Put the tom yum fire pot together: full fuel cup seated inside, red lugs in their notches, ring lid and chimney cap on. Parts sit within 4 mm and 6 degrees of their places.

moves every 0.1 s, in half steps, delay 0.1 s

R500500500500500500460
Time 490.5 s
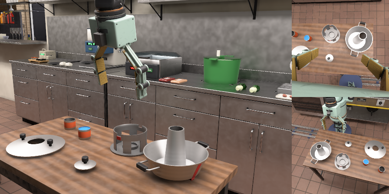C514 R478554478510596524573510432176e437393375

R496504506500500500460
R488510518500500500460
R476522539500498500460
R463534560501496497460
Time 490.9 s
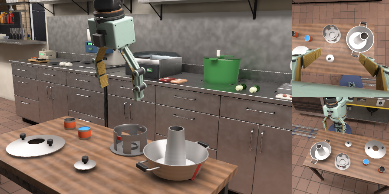C514 R475556482510596524573510432146e437395379

R451544574501492497460
R446550580503486497460
R447550584505484496462
R445550585505482496500
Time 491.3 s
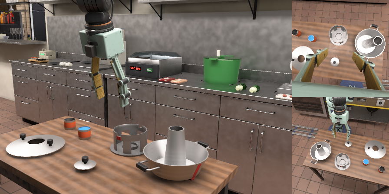C514 R466565496511596525578507438103e435400391

R444550586505482496500
R445550585507482495500
R445550585507482497500
R445550583507482497500
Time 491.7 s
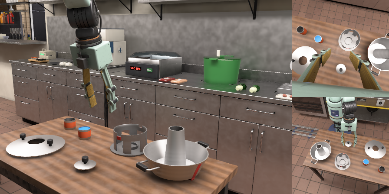C514 R453577517511595528586505449086e430412412

R445552585507482495500
R445552585507482495500
R445552585505482496500
R446554582505484496500
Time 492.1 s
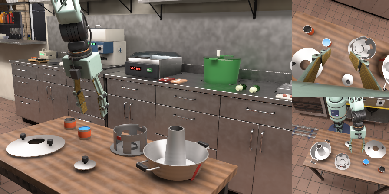C514 R443587533511595530591502459086e426421423

R448554580505486496500
R452552575505488498500
R459544566
R469538553506496499500
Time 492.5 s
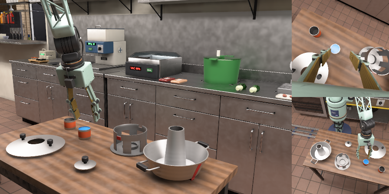C514 R431599551511594531595499468086e419437440

R478528536
R485520522
R494512511
hold
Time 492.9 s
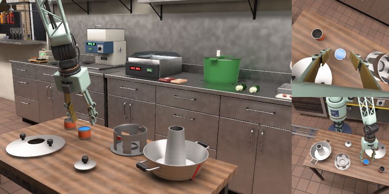C514 R428604556511594533595499469086e417442444

hold
hold
hold
R500502500500500500488
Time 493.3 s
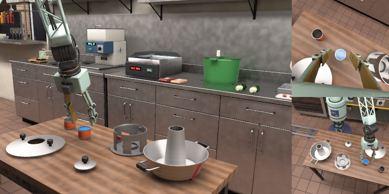C514 R428604556511594533595500469086e417442444

R502512499
R504524500
R504538500
R502544499
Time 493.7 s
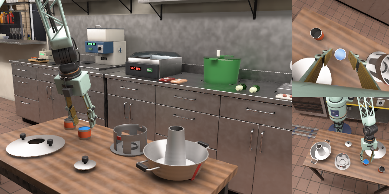C514 R428608556511594533595500469074e417443445

R500538500
R500526500
R500510500
hold
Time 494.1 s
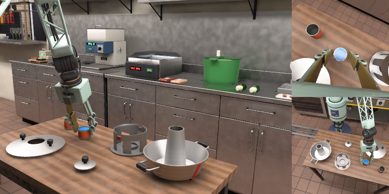C514 R428615556511594533595500469074e417448448

hold
R500500500500500500477
hold
hold
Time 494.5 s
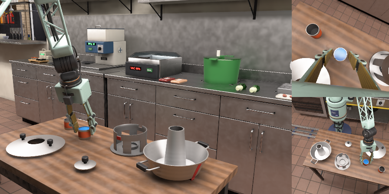C514 R428615556511594533595500469061e417448448

hold
hold
hold
R500500500500500500495
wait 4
R500486500
R502468499
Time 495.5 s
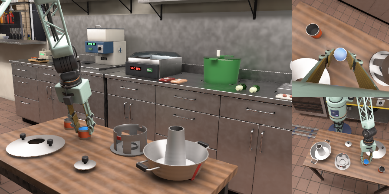C514 R428615556511594533595500469055e417448449

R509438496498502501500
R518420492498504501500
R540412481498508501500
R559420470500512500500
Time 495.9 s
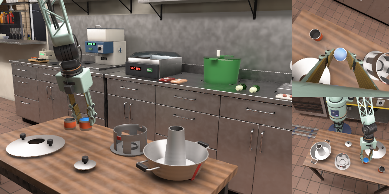C514 R431601555512594533594500467055e418441443

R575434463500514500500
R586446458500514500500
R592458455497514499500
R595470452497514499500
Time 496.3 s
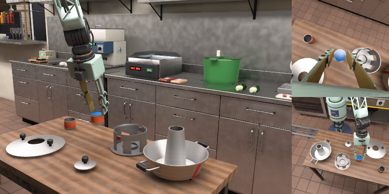C514 R448587546514593533591501458050e426430433

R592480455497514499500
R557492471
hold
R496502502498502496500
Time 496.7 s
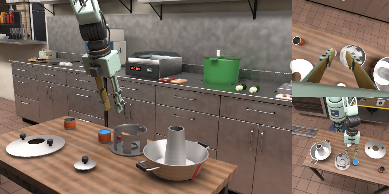C514 R463584539515594531588502452050e434425426

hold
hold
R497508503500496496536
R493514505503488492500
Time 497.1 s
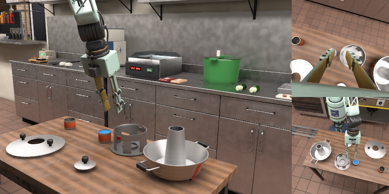C514 R463584539517594531587500451050e434425427

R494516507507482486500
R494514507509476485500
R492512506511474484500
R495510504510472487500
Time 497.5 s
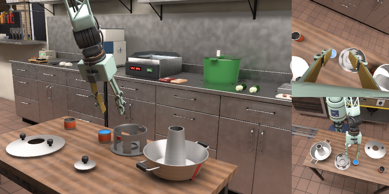C514 R461587540521590538593494465085e432426428

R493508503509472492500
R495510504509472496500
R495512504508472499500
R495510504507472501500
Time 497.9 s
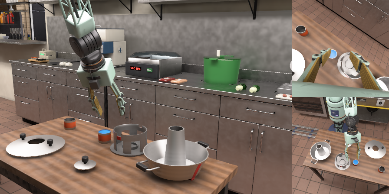C514 R460589542516586549599490486086e434425427

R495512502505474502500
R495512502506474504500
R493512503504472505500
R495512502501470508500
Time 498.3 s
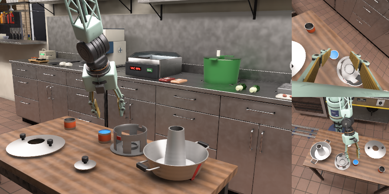C514 R459591543505584555599491505086e439426427

R495514502499470507500
R494516501497468508500
R495514502495468509500
R495510504494468507500
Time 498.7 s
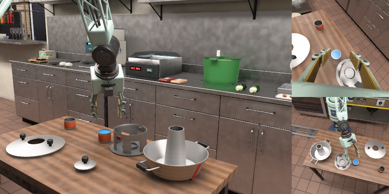C514 R457594543489585552596496527086e446430429

R497510503493470503500
R495512504492470501500
R493510505491470500500
R495512504488468497500
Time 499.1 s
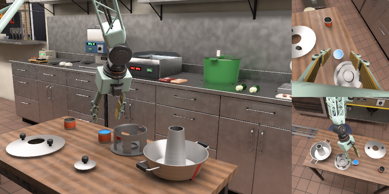C514 R456596544479587545589498545086e450433431

R495512502486470493500
R495514504485472491500
R492522508487476490500
R490528511490482491500
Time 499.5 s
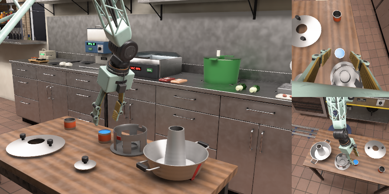C514 R455599545475592530577500564086e451439436

R487524510
R490518507499498498500
R495510504
hold
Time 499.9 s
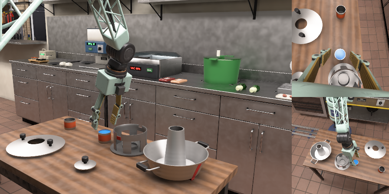C514 R453604546476594525573500569086e450445441

hold
hold
hold
R500512500500500500488
R502526499
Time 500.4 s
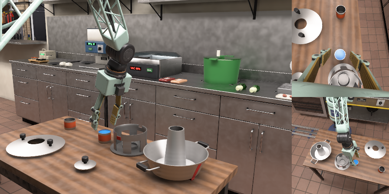C514 R453604546476594525573500568086e450445441

R502540499
R502544499
R501538502
R500524500
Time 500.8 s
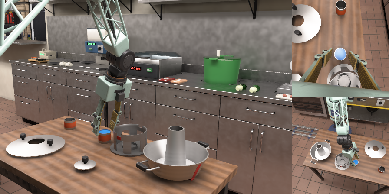C514 R453611546476594525573500569074e451449444

R500510500
hold
hold
R499500498500500500477
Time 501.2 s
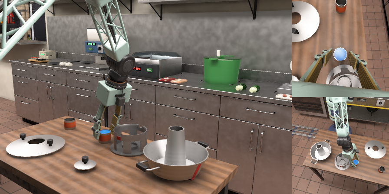C514 R453615546476594525573500568074e451451446

R500500500
hold
hold
hold
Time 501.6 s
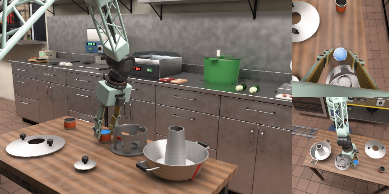C514 R453615546476594525573500568056e451451446

hold
hold
R500500500500500500495
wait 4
R500486500
R500468500500502500500
R499440498500506500500
R500418500500510500500
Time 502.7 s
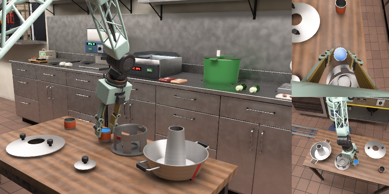C514 R453612546476594525573500568055e451449444

R501404497500516500500
R507406495498522501500
R522422486498522501500
R542438477498522501500
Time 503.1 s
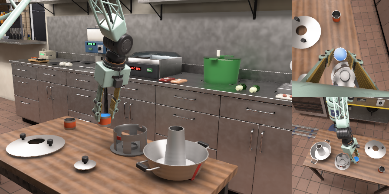C514 R454593546480594529581500559055e447437435

R566462462500524500500
R581480451500526500500
R585500450498524501500
R578512455497520499500
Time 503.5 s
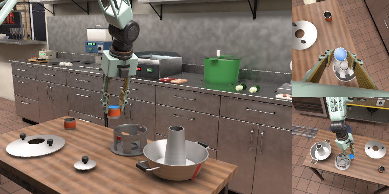C514 R469584537485593533591500541055e453427424

R561520465497512499500
R544522472
R529522481
R516518491
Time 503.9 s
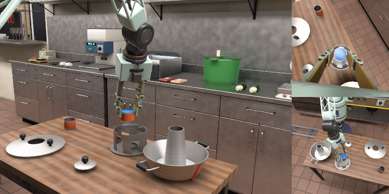C514 R481588530487593533594501534055e459428422

R507508497
R502502499499502498500
hold
hold
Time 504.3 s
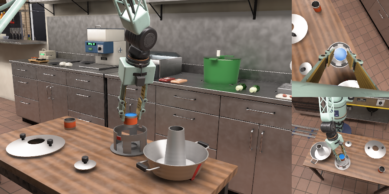C514 R483590529488594533594500534055e460429423

hold
R500510500
R500522500
R500542500
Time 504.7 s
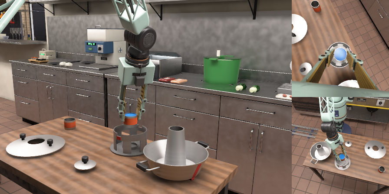C514 R483590529488594532594500533055e460429423

R499554498
R502562499
R502558499
R500550500
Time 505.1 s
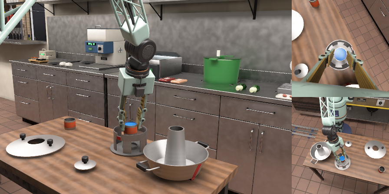C514 R483601529488594532594500534055e462435428

R500540500
R499530498
R499522498
R500518500
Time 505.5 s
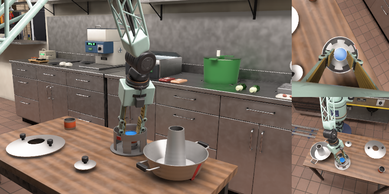C514 R483611529488594533594500533055e464441433

R500512500
R500508500
hold
hold
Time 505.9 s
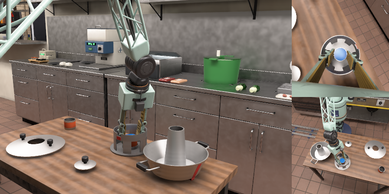C514 R483613529488594533594500533055e464442434

hold
R500502500500500500510
R500502500500500500507
hold
R500500500
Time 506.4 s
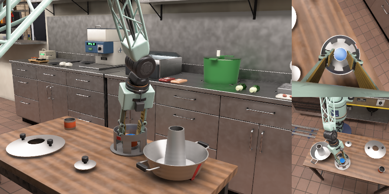C514 R483613529488594533594500533065e464442434

hold
hold
hold
hold
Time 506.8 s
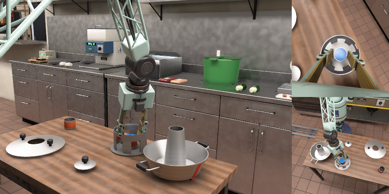C514 R483613529488594533594500533065e464442434

hold
hold
R500488500
R500470500
R500446500
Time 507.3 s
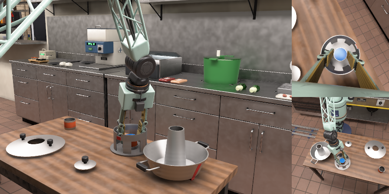C514 R483613529488594533594500533062e464441433

R500430500
R501432497
R503444497500500500528
R516454482
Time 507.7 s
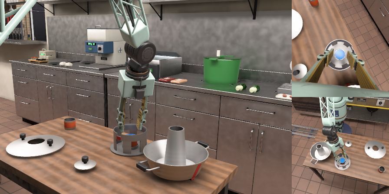C514 R483598529489594533594500533062e461432426

R530454465500502500500
R548452446501506502500
R557452436501508502500
R564454426501508502500
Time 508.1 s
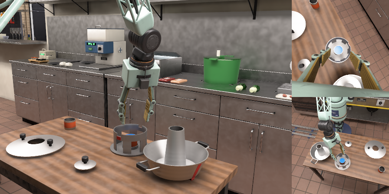C514 R491588520490593534595500530090e464423415

R566456425500506500500
R568462427500508500500
R567466425500508500500
R567468423500508500500
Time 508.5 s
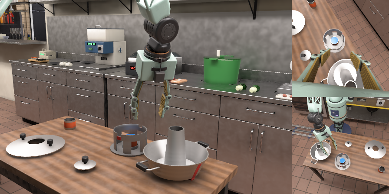C514 R505579504491592537597499525090e469415401

R567474423498508501500
R566480427498506501500
R560490432498504501500
R548502446
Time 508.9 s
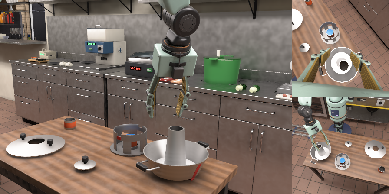C514 R517574490492592538598500520090e473411392

R537514460
R521522478
R509520490
R501512497499502498500
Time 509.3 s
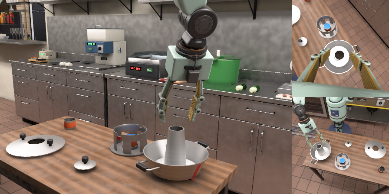C514 R525576480492592538598501520090e478412388

hold
hold
hold
hold
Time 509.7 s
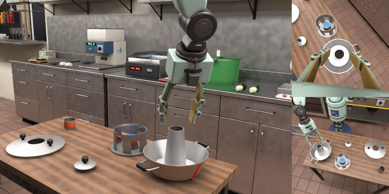C514 R526577480493592538598500519090e479412388

R498508501
R496520502500500500486
R496538502
R498550501
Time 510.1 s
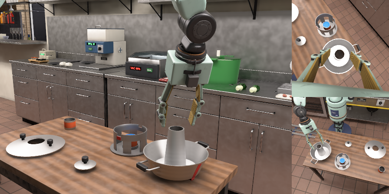C514 R525579480493592538598500519089e479413389

R498550501
R498542501
R499528498
R502520499
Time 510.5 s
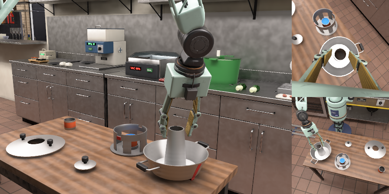C514 R525590480493592538598500519076e484418395

R500508500
hold
hold
R500500500500500500464
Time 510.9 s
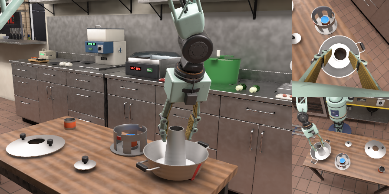C514 R525592480493592538598500519076e484419395

R500500500
hold
hold
hold
hold
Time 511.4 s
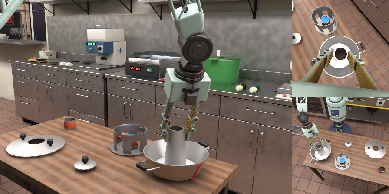C514 R525592480493592538598500519062e484419395

hold
hold
R500486500
R500470500
R499444503505508498500
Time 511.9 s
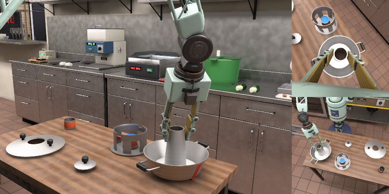C514 R525591480493592538598500519061e484419395

R496426506511518495500
R488426507514526496500
R486440513511530500500
R485456520510532502500
